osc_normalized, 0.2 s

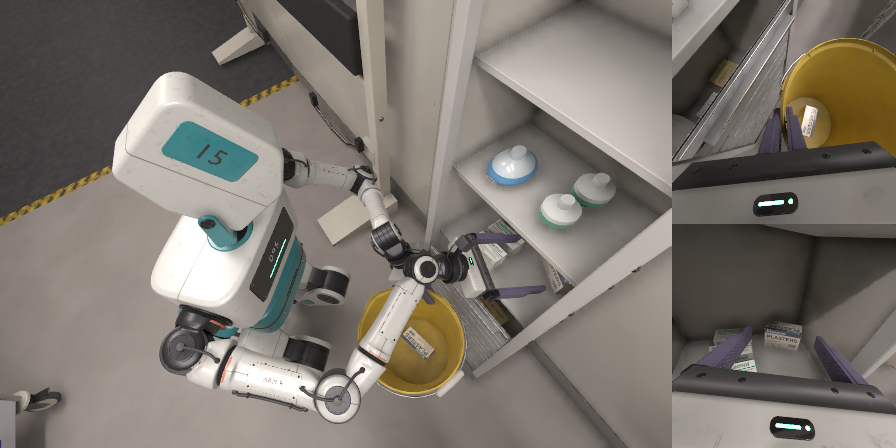R 690 139 776, 86 39 -32, 40 -91 -1, 117. L 502 85 568, 51 -22 -83, -19 -97 15, 9. Camera 479 -263 1549, -27 46 -85, 95 27 -16

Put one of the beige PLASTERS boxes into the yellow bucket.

[0.049, 0.014, 0.000, 0.011, -0.056, -0.026, -0.82, 0.000, -0.001, 0.000, 0.000, 0.000, 0.000, 1.00]
